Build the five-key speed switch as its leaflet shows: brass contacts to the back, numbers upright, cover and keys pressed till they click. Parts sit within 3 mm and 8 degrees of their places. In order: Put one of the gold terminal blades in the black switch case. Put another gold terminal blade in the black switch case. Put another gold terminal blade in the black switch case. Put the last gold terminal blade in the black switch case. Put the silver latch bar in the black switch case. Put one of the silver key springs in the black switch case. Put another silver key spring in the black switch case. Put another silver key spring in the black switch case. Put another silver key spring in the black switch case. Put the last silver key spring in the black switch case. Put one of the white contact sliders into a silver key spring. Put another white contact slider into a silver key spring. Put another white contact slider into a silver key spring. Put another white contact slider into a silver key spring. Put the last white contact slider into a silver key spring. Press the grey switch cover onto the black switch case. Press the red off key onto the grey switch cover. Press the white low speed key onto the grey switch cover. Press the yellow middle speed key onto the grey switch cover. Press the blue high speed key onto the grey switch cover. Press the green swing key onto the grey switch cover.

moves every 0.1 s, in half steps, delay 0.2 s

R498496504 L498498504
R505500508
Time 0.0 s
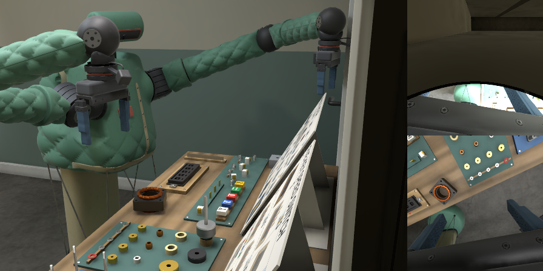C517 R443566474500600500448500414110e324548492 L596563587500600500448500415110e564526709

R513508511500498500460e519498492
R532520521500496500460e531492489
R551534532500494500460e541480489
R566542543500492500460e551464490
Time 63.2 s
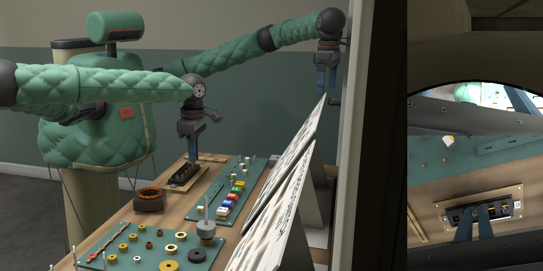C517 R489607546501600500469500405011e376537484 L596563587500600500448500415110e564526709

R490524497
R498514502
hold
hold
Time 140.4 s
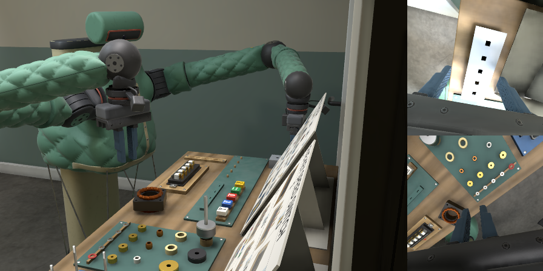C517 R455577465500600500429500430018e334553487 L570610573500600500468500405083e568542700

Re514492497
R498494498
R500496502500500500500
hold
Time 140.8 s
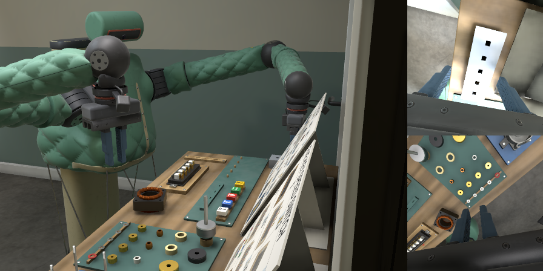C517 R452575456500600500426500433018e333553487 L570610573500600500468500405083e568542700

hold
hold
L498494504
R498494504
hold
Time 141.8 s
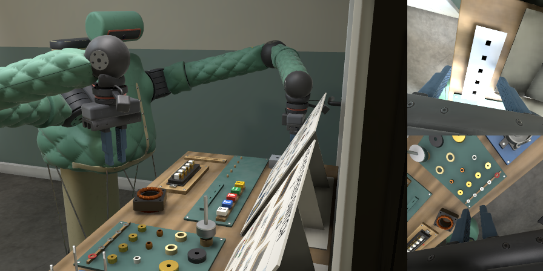C517 R452575456500600500426500433018e333553487 L570609573500600500468500405083e568542700

L498520502
L500534502500498500500
L500540502e503522482
L500532502
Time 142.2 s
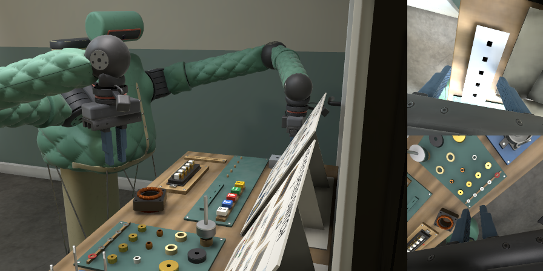C517 R452575456500600500426500433018e333553487 L570611573500600500468500405083e568543700

L500518502
L500508504
hold
hold
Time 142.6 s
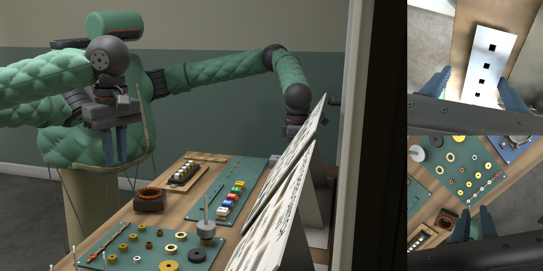C517 R452575456500600500426500433018e333553487 L571619573500600500469500405083e569546699

L498498502500500500460
L498498502500500500460
L498498502500500500460
L500498502500500500476
hold
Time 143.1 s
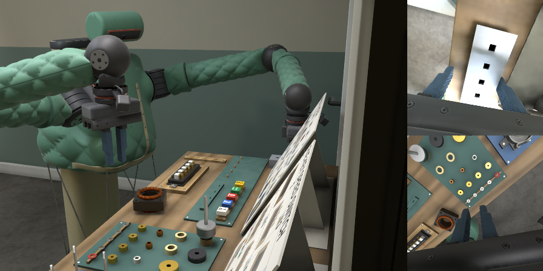C517 R452575456500600500426500433018e333553487 L571619573500600500469500405065e569546699

hold
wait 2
L498486504
L498470504
L498446502
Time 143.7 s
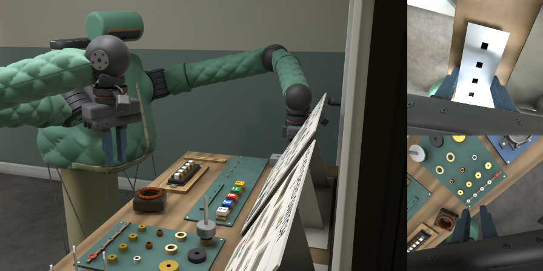C517 R452575456500600500426500433018e333553487 L571619573500600500469500405054e569546699

L496432502
L487434507
L469454515e494478498
L442472525
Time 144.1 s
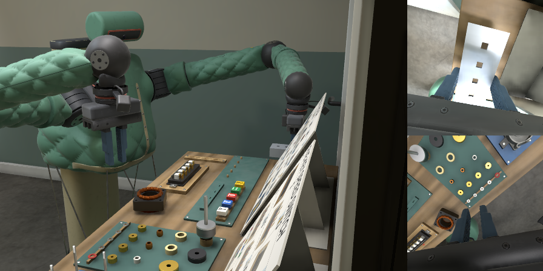C517 R452575456500600500426500433018e333553487 L570610573500600500469500405054e568542700

L420484533
L407494538
L405496536500498502500e499492508
L407498522500488502500e495486490
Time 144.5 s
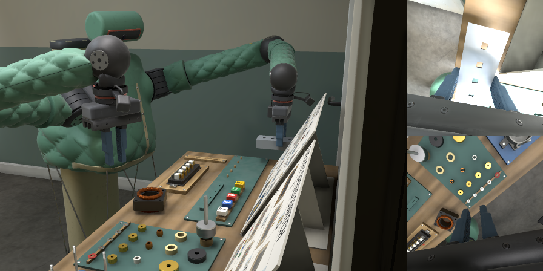C517 R452575456500600500426500433018e333553487 L557604578501600500469500405054e567538704

L412496505500476502500
L419498487500456500500
L425498472500440500500
L430498458500434500500e480474427
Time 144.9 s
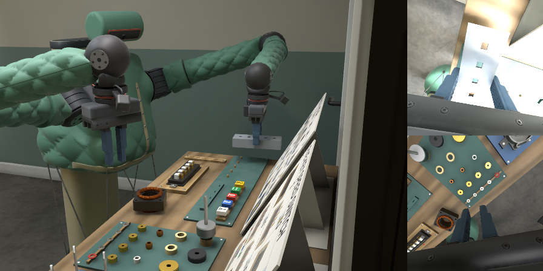C517 R452575457500600500426500433018e333553487 L540604582500600500478500403054e566534705

L438496451500434500500e476474422
L443494444498434500500e473476420
L445496440498432500500e473480418
L447498442498432500500e469482416
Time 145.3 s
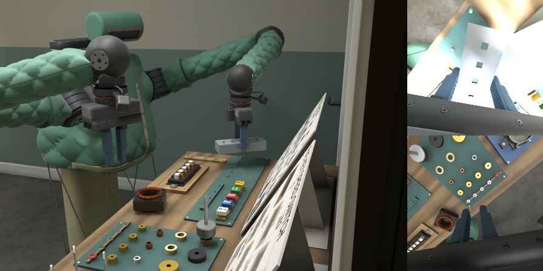C517 R452575456500600500426500433018e333553487 L524604572500600501529501404054e562527693

L447498440498432500500e465482417
L449496438498432500500e461482415
L449494440500434500500e459482417
L451498446500438500500e459486421
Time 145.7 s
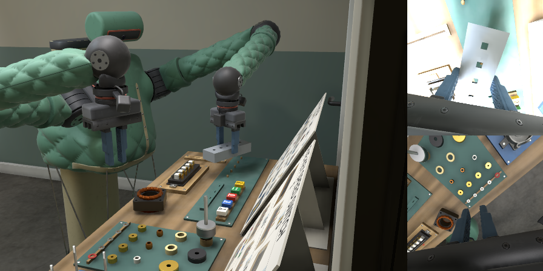C517 R452575456500600500426500433018e333553487 L513604559500600500570500429054e555521678

L456500451498446500500e462490431
L469504466498464500500
L482506481500482500500
L492506495500492500500
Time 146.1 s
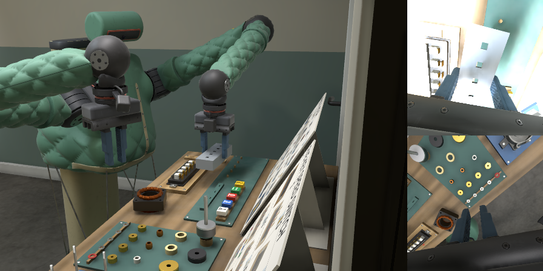C517 R452575456500600500426500433018e334553487 L504604547500600500593500464054e547516664

hold
L500496502
hold
hold
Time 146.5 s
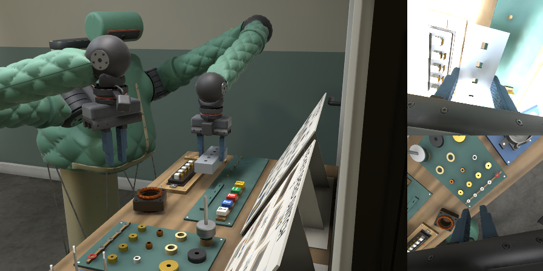C517 R452575456500600500426500433018e334553487 L502606545500600501595500469054e545516660

hold
L488498505
L474498506498500498500
L449496510
L429496512498500498500
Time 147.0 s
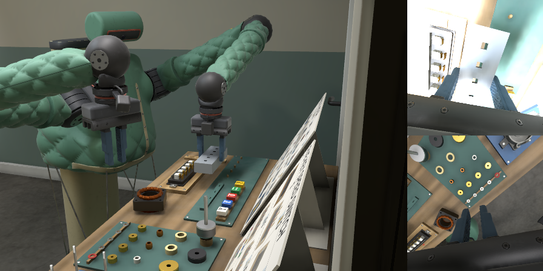C517 R452575456500600500426500433018e334553487 L502606545500600501595500469054e545516660

L421498512498500498500
L425504512498500498500
L449512510
L472518506e488506473
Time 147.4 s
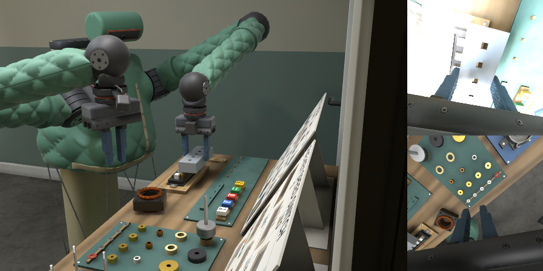C517 R452575456500600500426500433018e333553487 L491606547501600499595499469054e541513657

L488520505500500500500e492510477
L496516502e496514480
L498512502e501518484
L500508502e501516486
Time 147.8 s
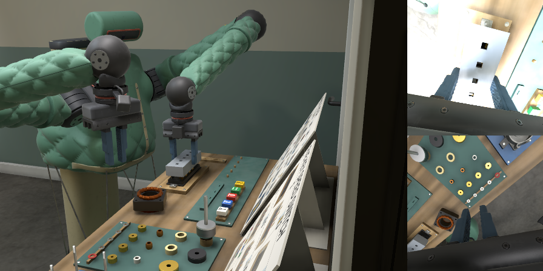C517 R452575456500600500426500433018e334553487 L481610548502600499595498469054e538511653

L500504502e501514486
L500502502e501514486
L500500500498500498500e501514486
L502500496e501516486
